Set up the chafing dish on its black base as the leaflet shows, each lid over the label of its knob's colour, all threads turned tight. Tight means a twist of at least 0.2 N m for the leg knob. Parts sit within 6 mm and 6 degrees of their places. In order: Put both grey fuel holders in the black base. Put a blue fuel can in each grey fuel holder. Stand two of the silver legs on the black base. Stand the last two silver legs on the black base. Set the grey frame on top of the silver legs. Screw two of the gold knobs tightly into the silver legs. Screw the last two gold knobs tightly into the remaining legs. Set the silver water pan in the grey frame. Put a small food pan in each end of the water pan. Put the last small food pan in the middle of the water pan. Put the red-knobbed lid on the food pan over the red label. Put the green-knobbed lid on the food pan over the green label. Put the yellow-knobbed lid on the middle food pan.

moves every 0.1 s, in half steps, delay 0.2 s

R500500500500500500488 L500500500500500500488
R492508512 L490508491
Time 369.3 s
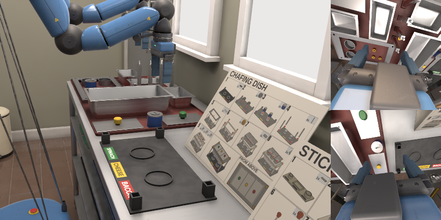C518 R500569551500600500538500408094e426535536 L476559665500600500538500408094e402523644

R480520530 L473522477
R465532551 L455538460
R454542567 L442550448
R450546573 L435556442
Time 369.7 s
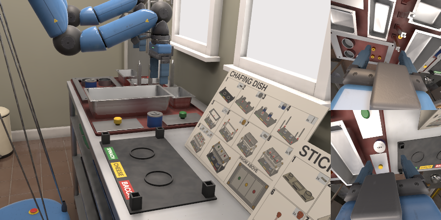C518 R498572556500600500538500408082e424536537 L472562662500600500538500408082e399525643

R450548573 L435556442
R457542563 L445548451
R468532548 L459536463
R481518527 L477522477
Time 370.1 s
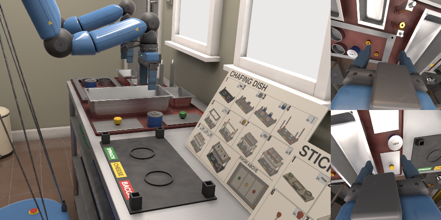C518 R487582571500600499538500408082e416539541 L459574649500600500538500408082e385535636

hold
R501500502
hold
R500500500
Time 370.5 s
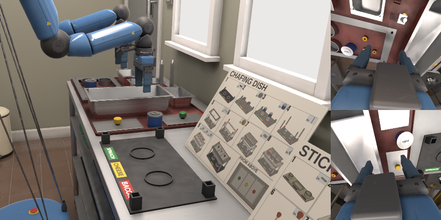C518 R483586577500600500538500408082e412540542 L454578645500600500538500408082e378539633

B500503500
B500509499
B500518498
B500528498
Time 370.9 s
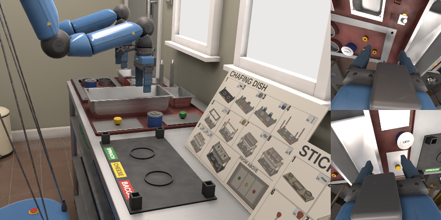C518 R483586577500600500538500408082e413540542 L454578646500600500538500408082e378538634

B499536498
B499543497
B500549496
B500553496
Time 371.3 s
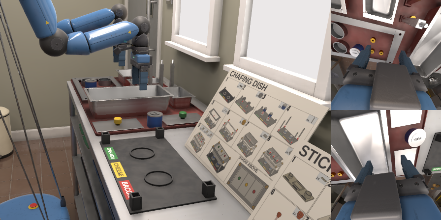C518 R477586590500600500538500407082e406540556 L449578659500600500538500407082e372538648

B500556496
B500559496
B500559495
B499558495
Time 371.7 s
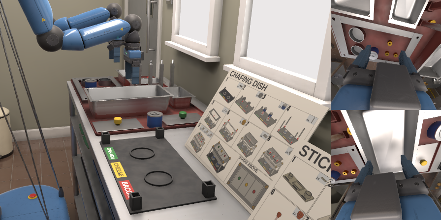C518 R469586609500600500537500407082e399540573 L441578678500600500537500407082e366538665

B499556496
B499552496
B500547497
B500541497
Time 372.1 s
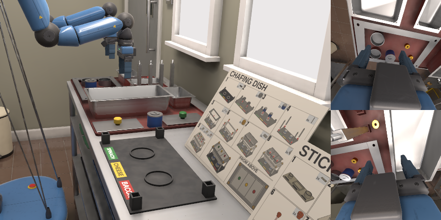C518 R458585634500600500535500406082e386540601 L432578703500600500535500406082e355538694

B500534497
B500525498
B500517499
B500508500
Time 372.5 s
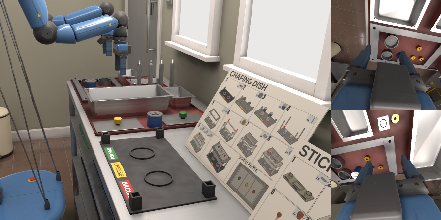C518 R453586646500600500534500406082e382540612 L427578716500600500534500406082e351538706

hold
hold
hold
hold
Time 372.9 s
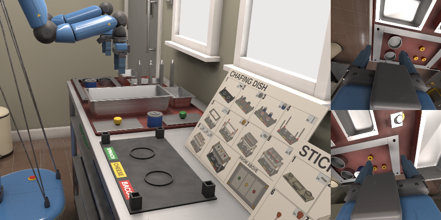C518 R452586648500600500534500406082e380540617 L426578718500600500534500406082e349538710

hold
R488512522 L483512490 B500500500
R476526540 L467528473
R464538554 L452540457
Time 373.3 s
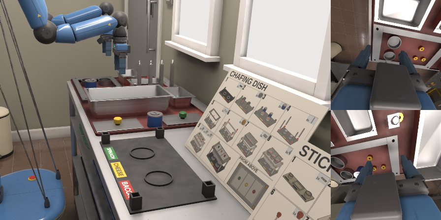C518 R452587650500600500534500406082e380540617 L425579717500600500534500406082e348539709

R456546566 L444548448
R454548573 L438552444
R456546572 L439554447
R465536558 L448550457
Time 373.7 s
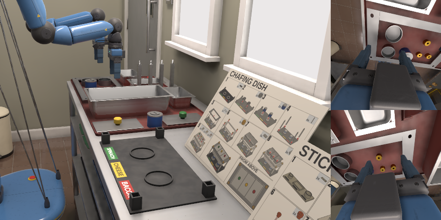C518 R443597664500600500534500406082e376540620 L414589706500600500534500406082e334543706

R477526540 L459546465
R489512520 L477542477
L492536490
R500500500 L499520498
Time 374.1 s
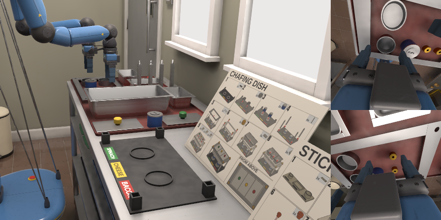C518 R437602673500600499534499406082e375540623 L405599699500600500534500406082e326544705

hold
L500498500
hold
hold
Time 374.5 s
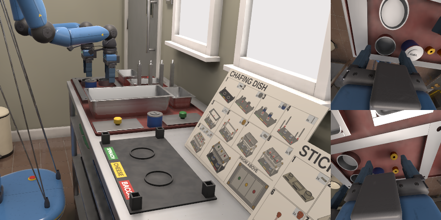C518 R437603673500600500534500406082e375540623 L404603699500600500534500406082e325544705

hold
L500500500500492500500
L500500500500484500500
L500500500500476500500
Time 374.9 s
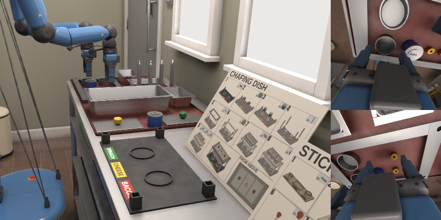C518 R437603673500600500534500406082e375540623 L404603699500600500537500407082e325544705

L501498502500470500500
L499498503500468500500
L498500501500466500500
L500500500500466500500
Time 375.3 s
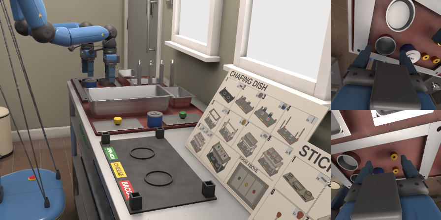C518 R437603673500600500534500406082e375540623 L404602699500600500555500417082e325544705

L500500500500468500500
L500498500500468500500
L498502501500470500500
L500514500500480500500
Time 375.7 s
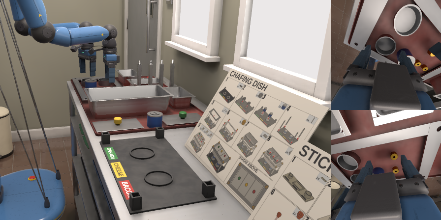C518 R437603673500600500534500406082e375540623 L404603699500600500573500431082e325544705

L500526500500490500500
L500536500
L500544500
L500542500
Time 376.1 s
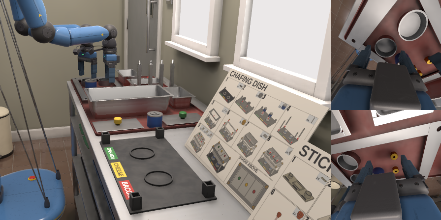C518 R437603673500600500534500406082e375540623 L404607699500600500581500441082e325544705

L498536501
L498520501
L500506500
L500500500
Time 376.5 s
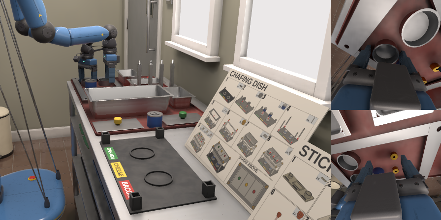C518 R437603673500600500534500406082e375540623 L404615699500600500581500441082e326544705

L500500500500500500476
hold
hold
hold
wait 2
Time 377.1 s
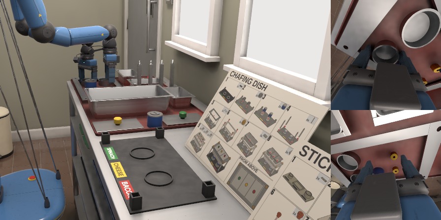C518 R437603673500600500534500406082e375540623 L404616699500600500581500441079e326544705

L498496501
L498478501
R499500503 L498460505
R491500521 L490458528
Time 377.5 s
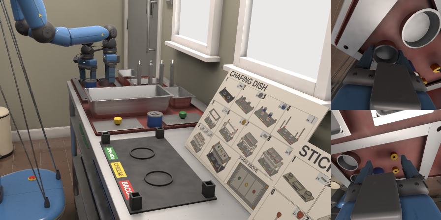C518 R437603673500600500534500406082e375540623 L404615699500600500581500441067e326544705

R484498545 L478468557
R476498568 L472482579
R470498584 L468494589
R466500592 L468498589
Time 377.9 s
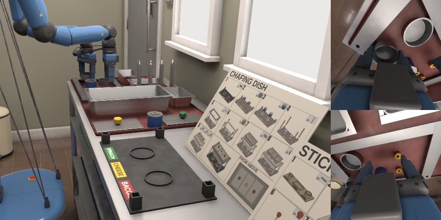C518 R435603680500600500534500406082e377539627 L401607708500600500581500441067e320545706

R468500589 L468500585
R472504574 L475498566
R478510557 L482498546
R488520533 L492500523
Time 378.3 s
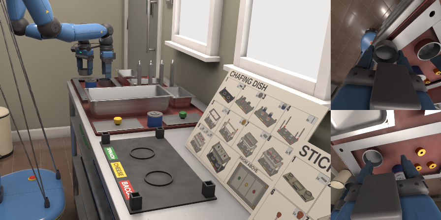C518 R429603697500600499534499406082e378536636 L395607725500600499581499441067e317545706

R496526512 L498500505
R501518502
R500504500
hold
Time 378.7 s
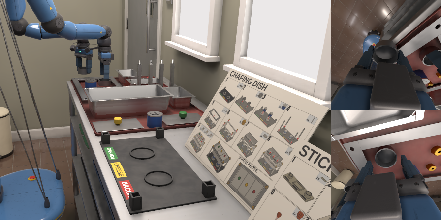C518 R426607706500600499534499406082e380532642 L393607731500600500581500441067e317545706

hold
R500516500
R501532497
R501536497
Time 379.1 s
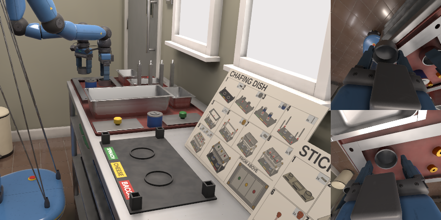C518 R426608706500600500534500406082e380532642 L393607731500600500581500441067e317545706

R499530498
R500518500
hold
hold
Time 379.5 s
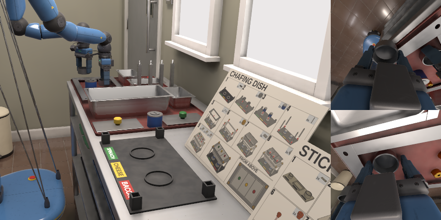C518 R426615705500600500534500406082e382531644 L393607731500600500581500441067e317545706

R497498499500502500476
hold
R500500500
hold
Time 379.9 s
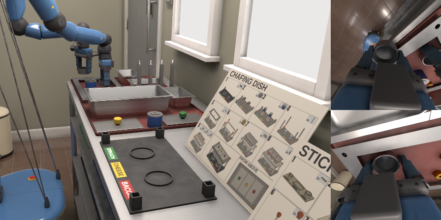C518 R426615705500600500534500406082e382531644 L393607731500600500581500441067e317545706

hold
hold
R500496500
R499478498
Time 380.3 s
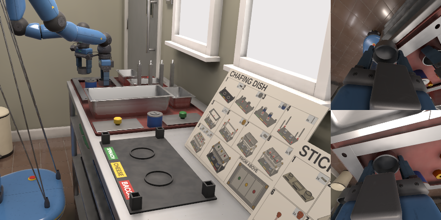C518 R426616705500600500534500406068e382531644 L393607731500600500581500441067e317545706

R501458493 L501498497
R508454466 L511490480500504500500
R515456437 L523478460500510500500
R518458419 L533470439500514500500
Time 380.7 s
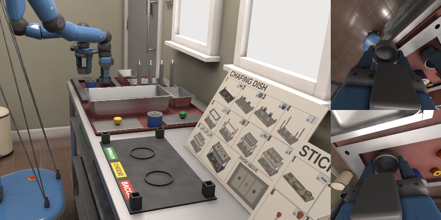C518 R426611705500600500534500406068e380532642 L393607731500600500581500441067e317545706

R520460412 L542464424500518500500
R522460411 L545460421500520500500
R522458411 L545462421498520501500
R521460414 L543462422497518499500
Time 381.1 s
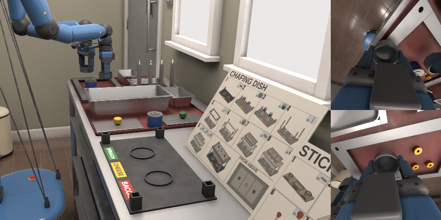C518 R430600686500600500534500406068e375539627 L401599716500600501573501432067e323544706

R518462419 L543464426499518498500
R515470436 L534470441500514500500
R511478454 L522480459498510501500
R505488476 L511490478
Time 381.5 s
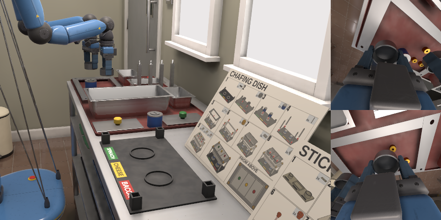C518 R435592668500600500534500406068e372542619 L410592700500600501563500422067e332543705

R501496493
R501500502500498500500 L499498503500500500500
L499500503
L500500500
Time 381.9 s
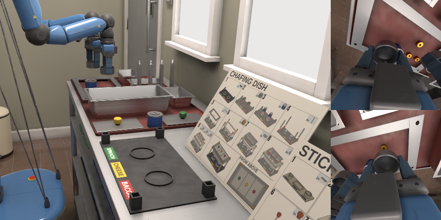C518 R436590664500600500534500406068e371542618 L413590695500600500561500420067e334543704

hold
B500497500
B500493500
B500488500
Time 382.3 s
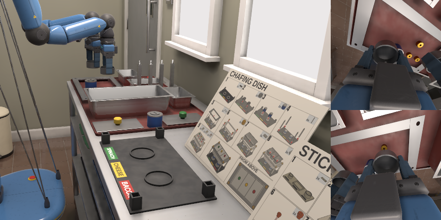C518 R436590664500600500534500406068e372542617 L413590696500600500561500420067e334543704

B500483500
B499477500
B499472499
B499468499
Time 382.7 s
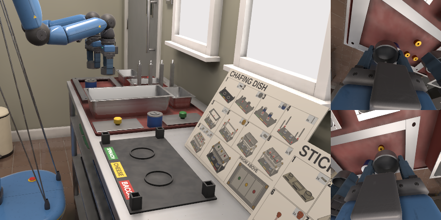C518 R437590660500600500534500406068e373542613 L414590692500600500561500420067e336543700

B500465500
B500461500
B499457500
B499453500
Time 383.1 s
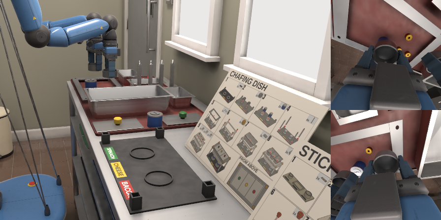C518 R443590644500600500534500406068e379542596 L419590676500600500560500420067e342543682

B499450499
B499447499
B499445499
B499442500
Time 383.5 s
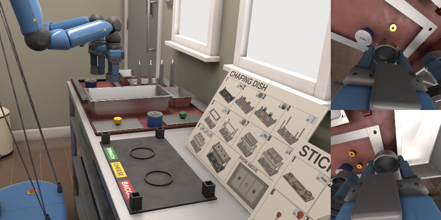C518 R449590627500600500534500406068e384542581 L425590659500600500560500420067e347543667

B499440500
B499440500
B499439499
B499438499
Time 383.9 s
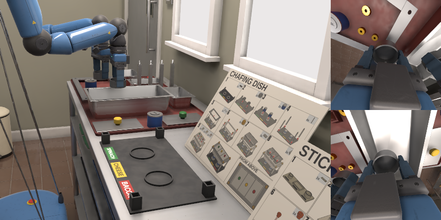C518 R457590603500600500534500406068e392542556 L434590634500600500560500420067e355543643

B499438499
B499439500
B499440500
B499441499
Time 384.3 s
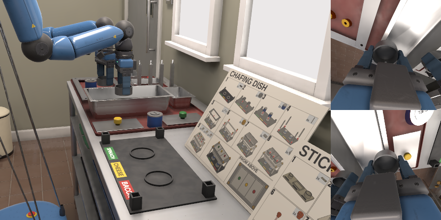C518 R467590573500600500534500406068e403542524 L444590605500600500560500420067e366543611

B499442499
B499444499
B499446500
B499450500
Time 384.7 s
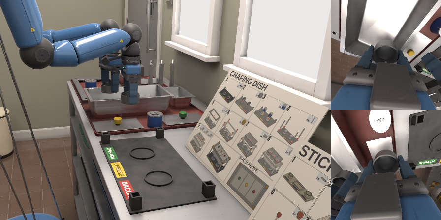C518 R474590551500600500534500406068e409542505 L451590583500600500560500420067e373543592

B500453500
B500456499
B499459499
B499463500
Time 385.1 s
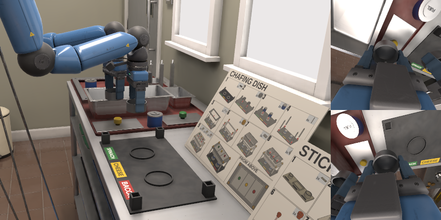C518 R482590529500600500533500406068e417542484 L459590561500600500560500420067e380543570

B499468500
B500472500
B500477499
B500482500
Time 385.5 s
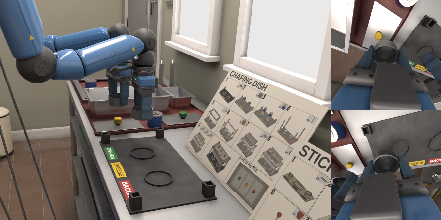C518 R487590512500600500533500406068e423542465 L465590544500600500560500420067e386543552

B499487500
B500491500
R496498502
hold
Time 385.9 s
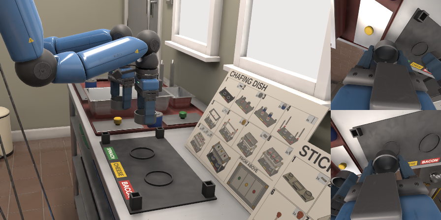C518 R490590505500600500533500406068e425542460 L467590537500600500560500420067e388543547

hold
hold
hold
hold
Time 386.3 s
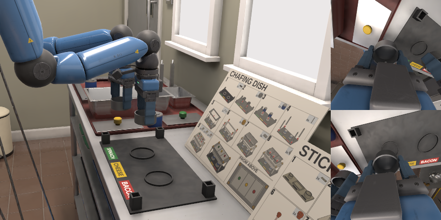C518 R490590504500600500533500406068e425542459 L467590537500600500560500420067e389543546

R505506476
R512514452 L502500495
R517522432 L514508477500506500500
R522528417 L528518452500512500500
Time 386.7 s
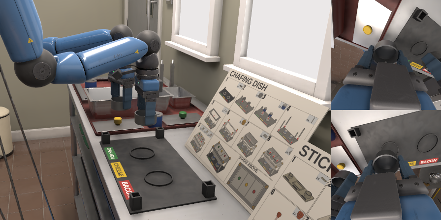C518 R491591501500600500533500406068e424542457 L467590536500600500560500420067e389543546

R525530409 L540526429500516500500
R523530408 L549530415500518500500
R524530410499498498500 L551532410499520498500
R524528412 L551534410499520498500
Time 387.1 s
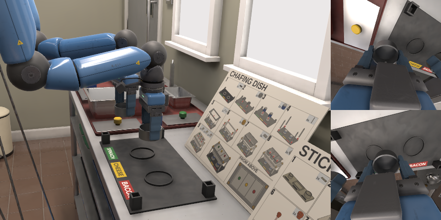C518 R496597483499600501533501406068e422543452 L474595525499600500552501414067e398540541

R520526423 L550532412497520499500
R514524440 L545530421497518499500
R509524464 L531528448499512498500
R505522485 L515524474500506500500
